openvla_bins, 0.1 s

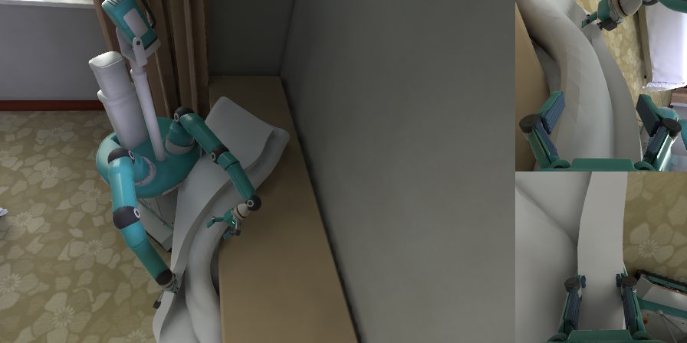R -412 567 1332, -11 59 80, -96 -27 7, 31. L -193 279 1289, -75 60 27, -64 -59 -49, 96. Camera 1841, 11 -59 -80

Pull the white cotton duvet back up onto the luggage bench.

122 121 125 128 128 128 57 125 138 135 125 126 126 255
